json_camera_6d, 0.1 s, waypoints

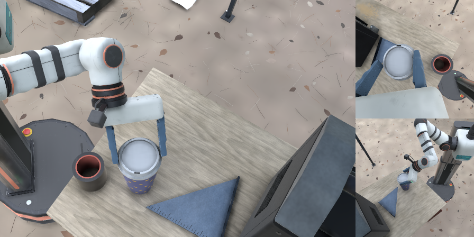R -124 78 781, 8 95 31, -98 14 -16, 89. Camera 913, 8 -47 -88
{"arm": {"position": [-0.124, 0.078, 0.781], "rotation": [0.194, 0.289, -0.937, -0.977, 0.139, -0.160], "gripper": 0.089}}

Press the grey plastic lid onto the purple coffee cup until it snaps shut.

{"arm": {"position": [-0.124, 0.080, 0.784], "rotation": [0.195, 0.289, -0.937, -0.977, 0.139, -0.160], "gripper": 0.085}}
